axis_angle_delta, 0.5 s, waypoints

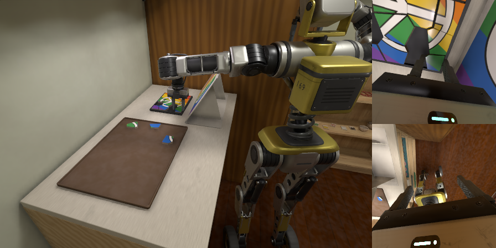R 321 -118 1258, 0 0 -100, 0 -100 0, 110. L 355 483 889, 0 0 -100, -33 -95 0, 43. Base. Camera -667 501 1441, 84 -5 -54, -6 -100 0

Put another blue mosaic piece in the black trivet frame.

left position: 0.0 0.0 0.0; rotation: -0.09 0.03 1.00 0.5; gripper: 5.8
base: 0.0 0.0 0.0
